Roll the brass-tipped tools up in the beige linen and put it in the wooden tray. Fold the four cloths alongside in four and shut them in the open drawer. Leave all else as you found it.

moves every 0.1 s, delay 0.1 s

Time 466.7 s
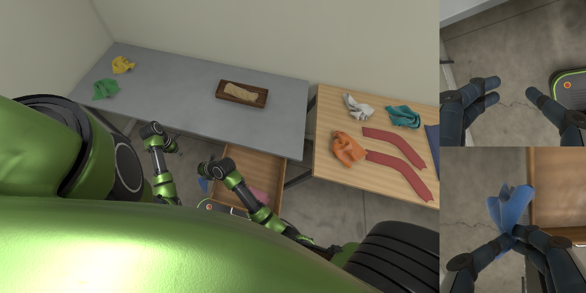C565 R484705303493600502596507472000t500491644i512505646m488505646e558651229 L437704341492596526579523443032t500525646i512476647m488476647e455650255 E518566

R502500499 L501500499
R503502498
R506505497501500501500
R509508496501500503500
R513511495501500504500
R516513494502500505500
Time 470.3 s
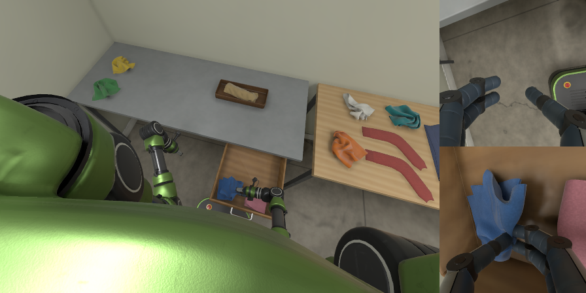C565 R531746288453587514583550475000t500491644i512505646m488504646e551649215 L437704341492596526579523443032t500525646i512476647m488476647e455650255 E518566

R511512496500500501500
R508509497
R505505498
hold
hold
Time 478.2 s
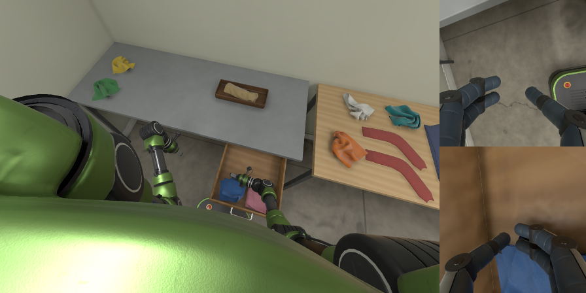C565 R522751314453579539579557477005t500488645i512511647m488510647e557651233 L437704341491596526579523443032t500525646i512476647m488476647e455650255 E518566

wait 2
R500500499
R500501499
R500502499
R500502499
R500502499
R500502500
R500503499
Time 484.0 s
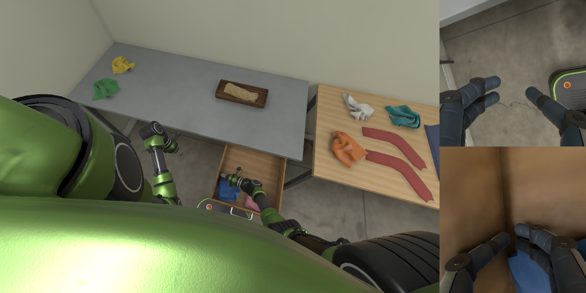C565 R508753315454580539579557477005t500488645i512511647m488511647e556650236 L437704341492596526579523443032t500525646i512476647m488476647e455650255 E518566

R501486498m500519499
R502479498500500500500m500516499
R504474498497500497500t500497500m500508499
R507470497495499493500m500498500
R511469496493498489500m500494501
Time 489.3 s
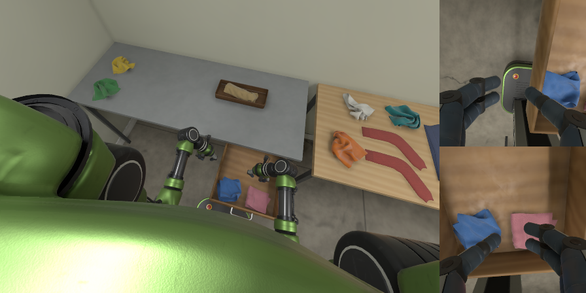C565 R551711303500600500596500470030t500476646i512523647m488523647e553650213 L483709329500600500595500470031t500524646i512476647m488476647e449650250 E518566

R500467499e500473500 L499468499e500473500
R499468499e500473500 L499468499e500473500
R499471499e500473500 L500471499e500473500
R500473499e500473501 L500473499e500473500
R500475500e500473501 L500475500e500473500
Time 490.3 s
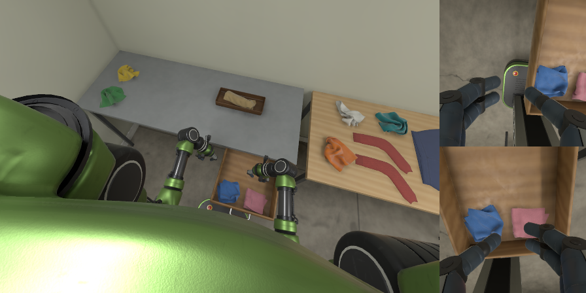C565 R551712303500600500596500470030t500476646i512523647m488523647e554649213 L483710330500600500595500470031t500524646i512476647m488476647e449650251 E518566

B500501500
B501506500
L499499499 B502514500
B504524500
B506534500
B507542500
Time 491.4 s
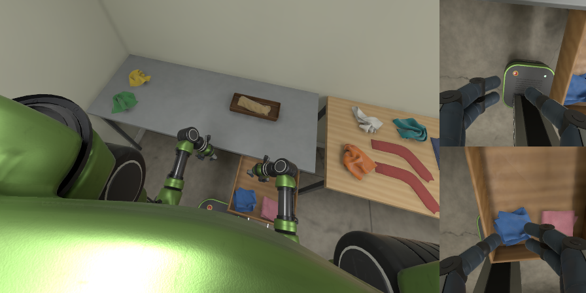C565 R551712303500600500596500470030t500476646i512523647m488523647e550649215 L483710330500600500595500470031t500524646i512476647m488476647e445650252 E518566

B510564500
B510563500
B510560500
B509555500
B508549500
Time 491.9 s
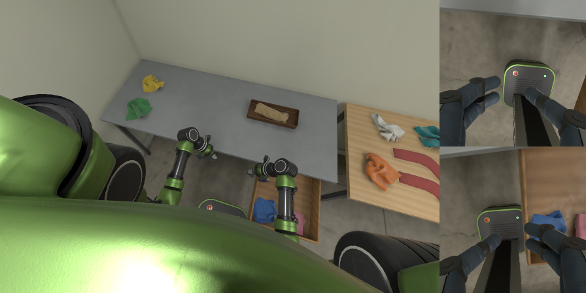C565 R551712303500600500596500470030t500476646i512523647m488523647e554649212 L483710329500600500595500470031t500524646i512476647m488476647e449650250 E518566

B507542500
B506534500
B505525501
B503516500
B501507500
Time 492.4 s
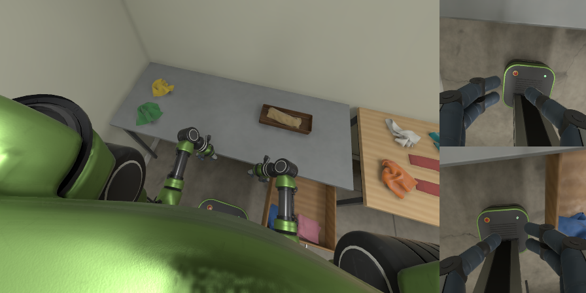C565 R552712303500600500596500470030t500476646i512523647m488523647e555649212 L484710329500600500595500470031t500524646i512476647m488476647e450650250 E518566

B502504500
B504508500
B508515500
B511522500
B514528500
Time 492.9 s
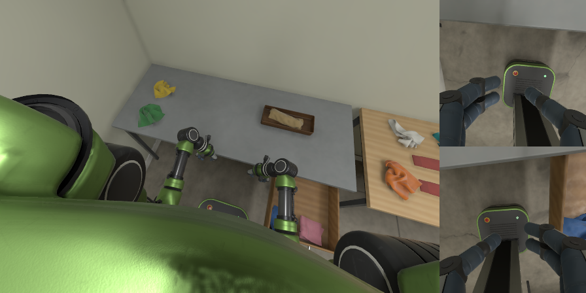C565 R550712304499600501596501470030t500476646i512523647m488523647e551649215 L482709330500600500595500470031t500524646i512476647m488476647e446650252 E518566

B517534500
B520539501
B523544501
B525548500
B527552500
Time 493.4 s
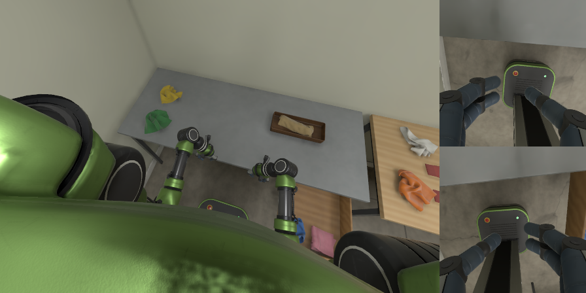C565 R551712303500600500596500470030t500476646i512523647m488523647e553649213 L483709330500600500595500470031t500524646i512476647m488476647e448650251 E518566

B528555500
B530558500
B531561500
B532563501
B533564501
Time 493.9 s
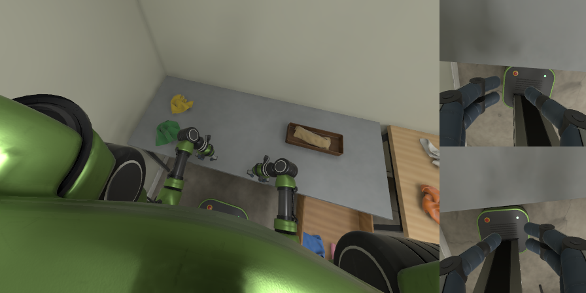C565 R551712303500600500596500470030t500476646i512523647m488523647e553649213 L483709330500600500595500470031t500524646i512476647m488476647e448650251 E518566

B533564500
B533564500
B533564500
B532562500
B530559501
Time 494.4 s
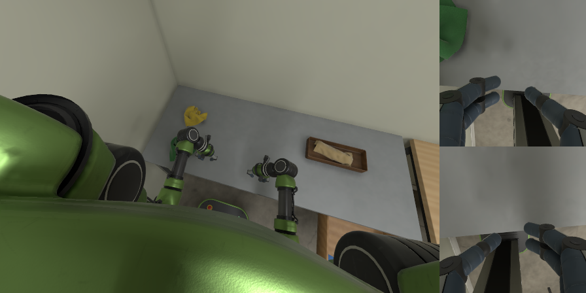C565 R551712303500600500596500470030t500476646i512523647m488523647e554649213 L483710329500600500595500470031t500524646i512476647m488476647e449650250 E518566

B529557501
B528554500
B526550500
B523545500
B521540500
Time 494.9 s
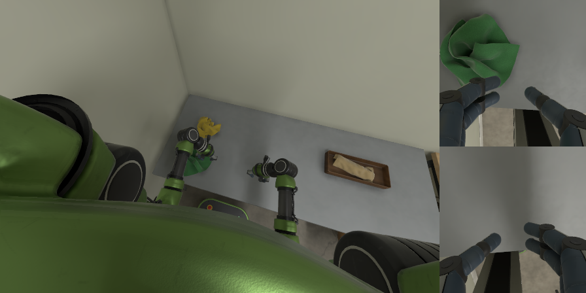C565 R551712303500600500596500470030t500476646i512523647m488523647e554649212 L483710329500600500595500470031t500524646i512476647m488476647e449650250 E518566

B518535500
B515530501
B512524500
B509518500
B506512500
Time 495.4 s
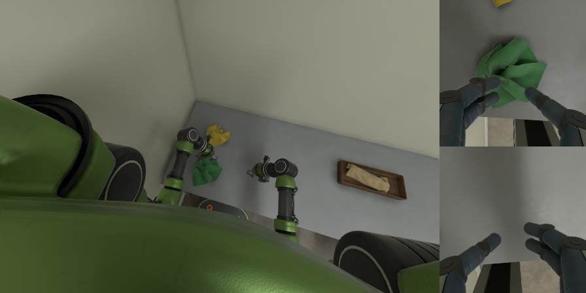C565 R551712302500600500596500470030t500476646i512523647m488523647e554649212 L483710329500600500595500470031t500524646i512476647m488476647e449650249 E518566

hold
hold
hold
hold
hold
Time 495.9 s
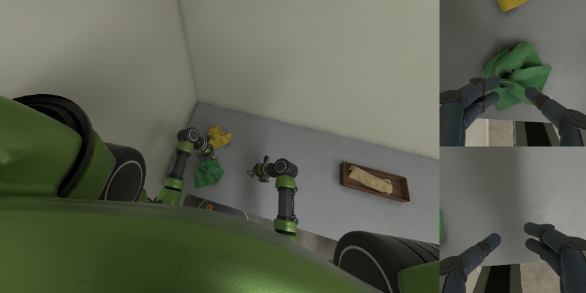C565 R551712303500600500596500470030t500476646i512523647m488523647e553649213 L483709329500600500595500470031t500524646i512476647m488476647e448650251 E518566

hold
hold
hold
hold
hold
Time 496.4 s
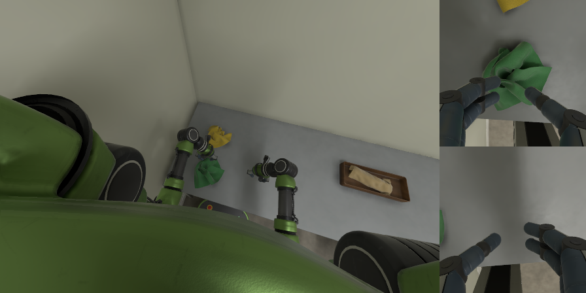C565 R551712303500600500596500470030t500476646i512523647m488523647e554649213 L483710329500600500595500470031t500524646i512476647m488476647e449650250 E518566

R498500499500498500500 L499499497
R495501500500496499500 L496500495
R490503502500491498500 L492500492500501501500
R485504503500486497500 L489500489501502501500
R480505504501482497500 L486500486501502502500
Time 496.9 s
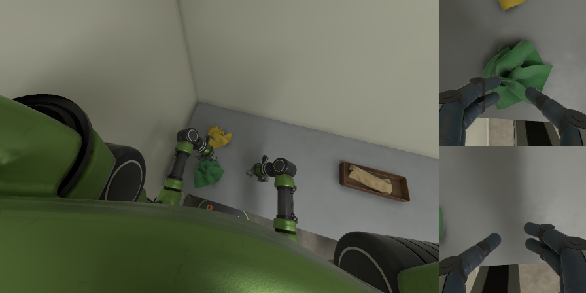C565 R549712304501600500597499476030t500476646i512523647m488523647e555649214 L481710328500600500595500469031t500524646i512476647m488476647e448649248 E518566

R477506505501479496500 L484500483501502502500
R476507505501477496500 L483500482501503502500
R475508505500477496500 L483501482501503502500
R476507506500477496500 L484501483501503502500
R476507506500477496500 L485501484500502502500
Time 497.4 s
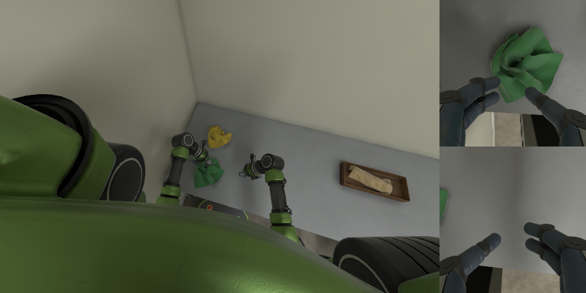C565 R539716306507600502599493507030t500476646i512523647m488523647e557650221 L475710322497600502594503466031t500524646i512476647m488476647e449648241 E518566

R476507506500476496500 L486501485500503502500
R476508505500476496500 L488501486501503502500
R477508505500476497500 L489501487501502503500
R477508505500477498500 L491501488501502503500
R478507505500477499500 L491501489
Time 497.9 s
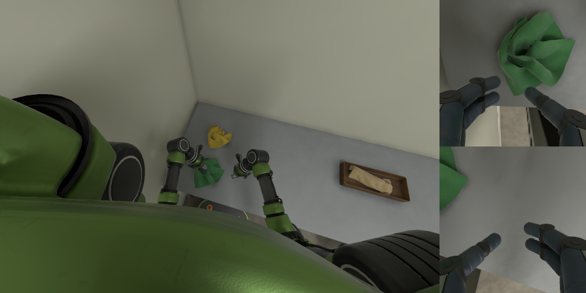C565 R531719309511599505592487537030t500476646i512523647m488523647e557651228 L470710316495600503593506463031t500524646i512476647m488476647e449646236 E518566

R478506506500476500500 L492501490501502502500
R478506506500476500500 L492501490501502502500
R478506506499476501500 L493501490
R478506506499476501500 L493501491501501502500
R478506506499476501500 L493502491501501502500
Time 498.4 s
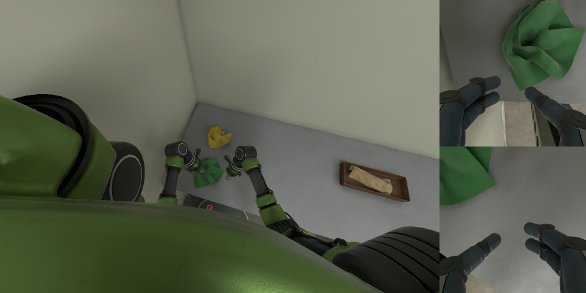C565 R521722312510599509571487569030t500476646i512523647m488523647e554650239 L466711312492600504591509460031t500524646i512476647m488476647e450644231 E518566

R478506506499476501500 L494502492501501502500
R479507505499476501500 L495502492501501502500
R480508505499476500500 L495501493501501502500
R480508505499476501500 L495502492501502502500
R481509505499477500500 L496502492501502502500
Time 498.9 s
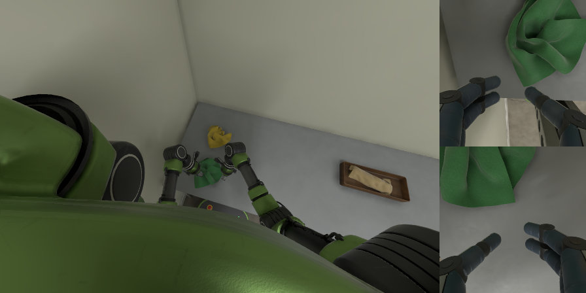C565 R512725314506599510546488588030t500476646i512523647m488523647e550649246 L464712309489599505591512459031t500524646i512476647m488476647e450643228 E518566

R482510505499477501500 L497502493501501502500
R483513505498477501500 L498502493501501503500
R484515505496477501500 L498503493
R486518504494480501500 L499504494501501502500
R488519504492483501500 L499504495
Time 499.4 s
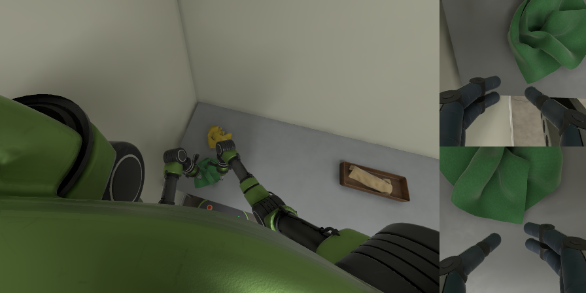C565 R505730317501600509515491599030t500476646i512523647m488523647e544646256 L462713307486599507589516458031t500524646i512476647m488476647e450642225 E518566

R492516503493487500500 L499503496
R495512501495491500500 L500502497500500501500
hold
hold
R500500499
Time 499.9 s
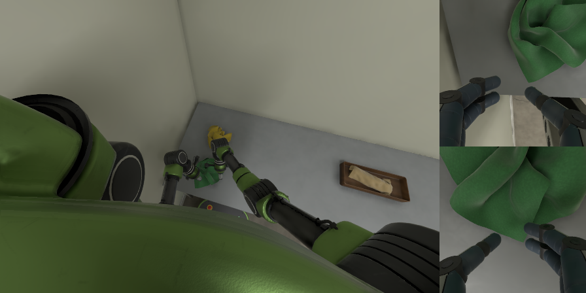C565 R501736318500600500496500600030t500476646i512523647m488523647e537640268 L462714305485599507589517457031t500524646i512476647m488476647e449642224 E518566

L500499498
hold
hold
R501500499500501500500
R501502499500502500500
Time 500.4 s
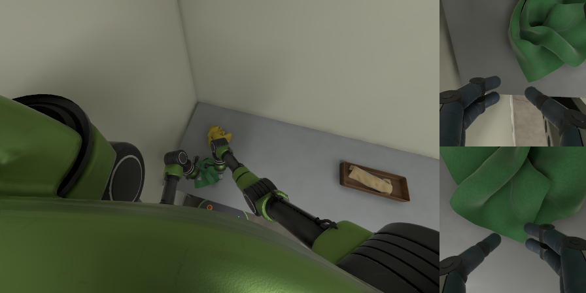C565 R501736318500600500496500600030t500476646i512523647m488523647e536640268 L462714305484599507589517457031t500524646i512476647m488476647e449641224 E518566

R501504498500505500500
R501506498500509500500
R502509498500512500500
R502510498500513500500
R503510498500513500500
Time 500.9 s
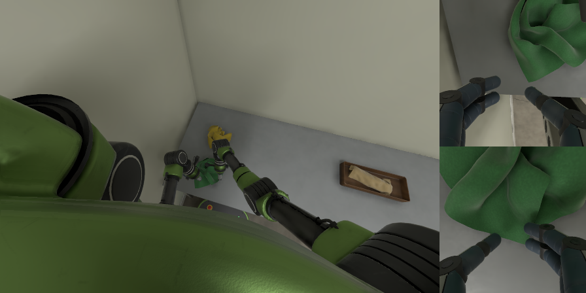C565 R501739318500600500507500600030t500476646i512523647m488523647e537640269 L462714305484599507589517457031t500524646i512476647m488476647e449641224 E518566

R502509498501512501500
R502507498501509501500
R501505498500506500500
R501502499500503500500
hold
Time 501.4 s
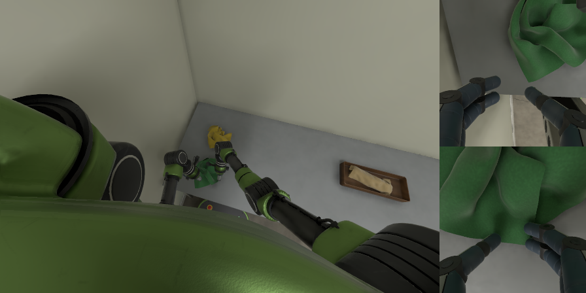C565 R502742317500600500521500598030t500476646i512523647m488523647e538640269 L462714305484599507589517457031t500524646i512476647m488476647e449641224 E518566

hold
R500500499
R500501498
hold
R500501499
R501501499
R501501499
Ri500501500
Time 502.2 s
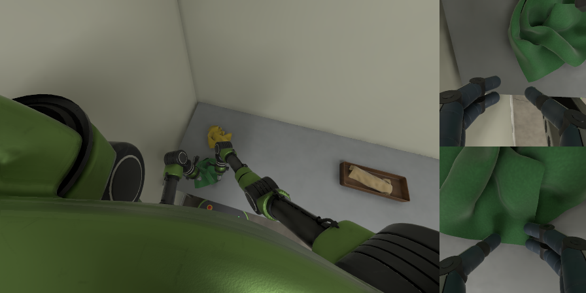C565 R502743317500600500521500598029t500476646i512522647m488523647e538640269 L462714305484599507589517457031t500524646i512476647m488476647e449641224 E518566

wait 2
Rt500505500i500496500m500495500
hold
R500501498t500505500m500495500
Rt500505500i500496500m500495500
Rt500505500i500496501m500495500
R501501499t500505500m500495500
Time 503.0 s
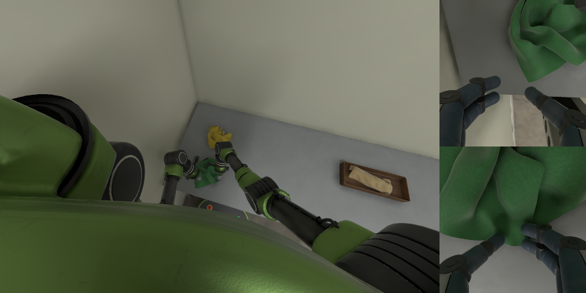C565 R502743317500600500521500598019t500482646i512518646m488518646e538640269 L462714305484599507589517457031t500524646i512476647m488476647e449641224 E518566

Rt500505500i500496501m500495500
Rt500505500i500496500m500495500
R501502498t500505500i500495500m500495500
Rt500505500i500496500m500495500
R501501498t500506500i500496501m500495500
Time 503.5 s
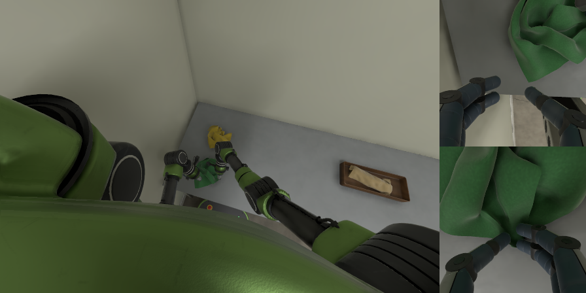C565 R502743318500600500521500598006t500489646i512512646m488511647e538640270 L462714305484599507589517457031t500524646i512476647m488476647e449641224 E518566

Rt500506499i500496500m500495500
Rt500506499i500496500m500495500
Rt500506499i500495500m500494500
Rt500504499m500494499
Rt500502499i500495500m500499499
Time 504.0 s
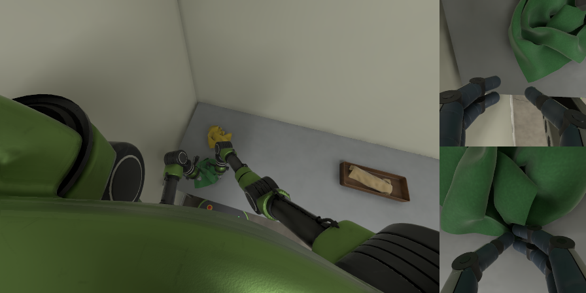C565 R502743318500600500521500598000t500493647i512507647m488506648e538640270 L462714305484599507589517457031t500524646i512476647m488476647e449641224 E518566

Ri500494500m500499499
R501501498i500494500
Rt500505498i500499499m500496499
Rt500509497i500497498m500493498
Rt500511495i500495497m500491496
R500501498t500511495
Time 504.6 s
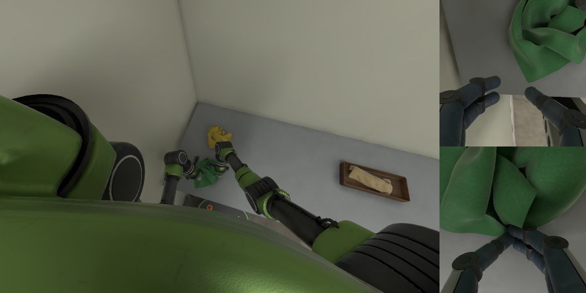C565 R502743317500600500521500598000t500494646i512503646m488507647e538640269 L462714305484599507589517457031t500524646i512476647m488476647e449641224 E518566

hold
hold
hold
R501502499
hold
R501501499
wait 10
R501499499500502500500
R502497498500505500500
R503494498500509500500
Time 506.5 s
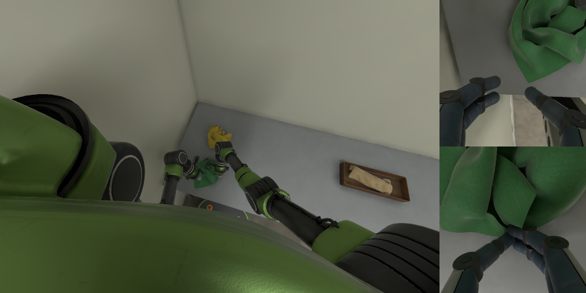C565 R502743317500600500522500598000t500494646i512503646m488507647e538640270 L462714305484599507589517457031t500524646i512476647m488476647e449641224 E518566

R505491497501511500500
R505489498501513500500
R505488497500513500500
R504490498500511500500
R503492498500508500500
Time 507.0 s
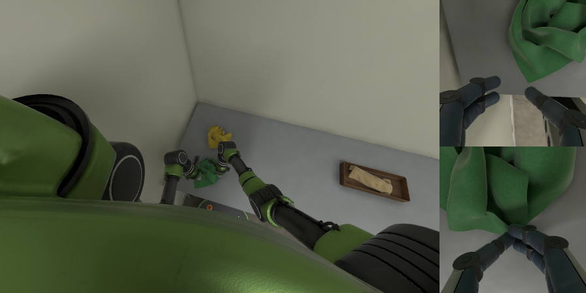C565 R504739317500600500539500592000t500494646i512502646m488507647e542644263 L462714305484599507589517457031t500524646i512476647m488476647e449641224 E518566

R502495499500505500500
R501497499
hold
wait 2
R501499499500502500500 L501501499
R502499499501504500500 L502504499500500499500
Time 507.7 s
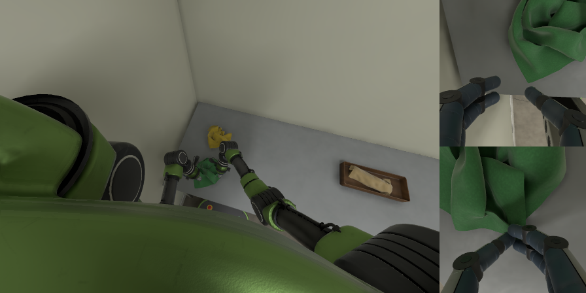C565 R504737317500600500543500590000t500494646i512502646m488507647e543645261 L462714305484599507589517457031t500524646i512476647m488476647e449641224 E518566

R503499500501508500500 L503509498500501499500
R504498500500511500500 L504513497499502498500
R505497500500515500500 L505517497499503497500
R506497499500517501500 L506519497499503497500
R507497500500518500500 L506519496498503496500
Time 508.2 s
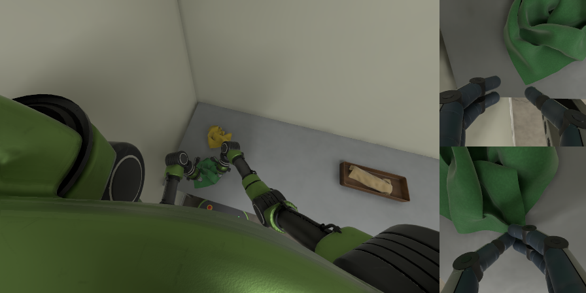C565 R506737317500600500556500583000t500494646i512502646m488507647e546646258 L463719305487599507588515455031t500524646i512476647m488476647e449642225 E518566

R507497499500519500500 L506519496498503496500
R507497499501519500500 L506517497498503496500
R506497499501520500500 L506516497499503497500
R507497499501520500500 L505515497499503497500
R507497499500519500500 L505515496498503497500
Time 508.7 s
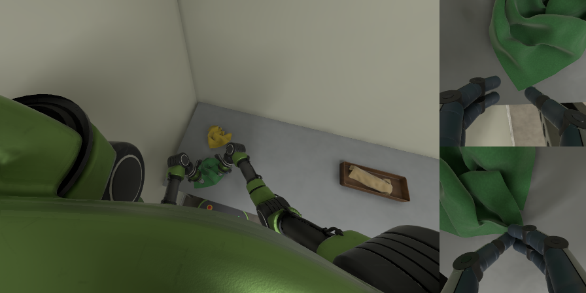C565 R508736317500600500575499567000t500494646i512502646m488507647e548647253 L465726304492600505587509451031t500524646i512476647m488476647e449643228 E518566

R507498499500519500500 L504514497498503497500
R507498499500519501500 L504514497498503497500
R507498499500519501500 L504513497499503497500
R507498499501519500500 L504512497499502497500
R507498498501518500500 L503510496499502497500
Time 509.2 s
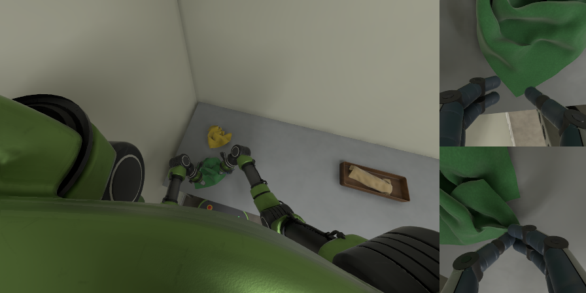C565 R511735317500600500590500543000t500494646i512502646m488507647e551649247 L467732303496600502585504448031t500524646i512476647m488476647e450644231 E518566

R506498498501516500500 L503508497499502497500
R505499498500512500500 L502505498499502498500
R503499499500508500500 L501503499
hold
R501500499500502500500 L500501499
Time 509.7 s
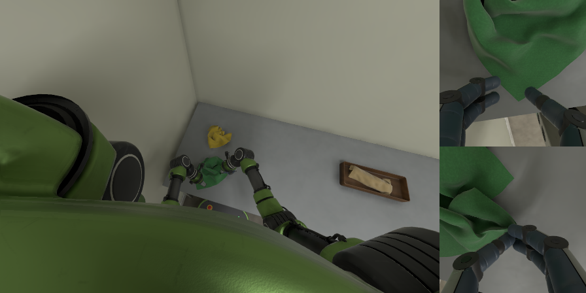C565 R513734317500600500597500523000t500494646i512502646m488507647e553650243 L468736302500600501584501445031t500524646i512476647m488476647e450645233 E518566

hold
hold
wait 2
L501500499
L501502498
L502505497499499500500
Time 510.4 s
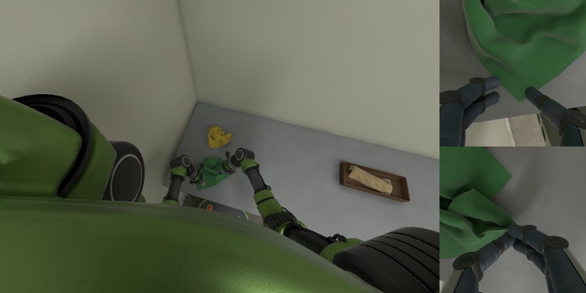C565 R514735317500600500598500522000t500494646i512502646m488507647e553650242 L468736302500600501584501445031t500524646i512476647m488476647e450645233 E518566

L503507496499498500500
L505509495500497500500
L505511494500496500500
L505511493500496499500
L505510494
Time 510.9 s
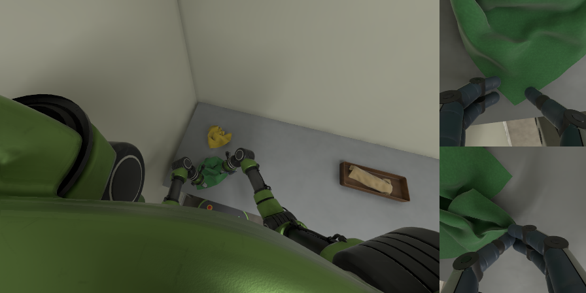C565 R514735317500600500598500522000t500494646i512502646m488507647e553650242 L470740300500600500586500449031t500524646i512476647m488476647e449645233 E518566

L504507495500498500500
L503505497500498500500
hold
hold
hold
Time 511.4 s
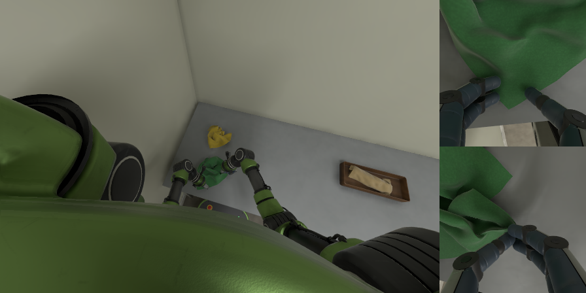C565 R514735317500600500598500522000t500494646i512502646m488507647e553650242 L471743299500600500587500451031t500524646i512476647m488476647e449645233 E518566

hold
L500500499
L500501499
L500502499
L500502499
L500502499m500501500
L500503499t500501500
Li500501500
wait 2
L500502499t500495500i500505500m500505500
R500499500
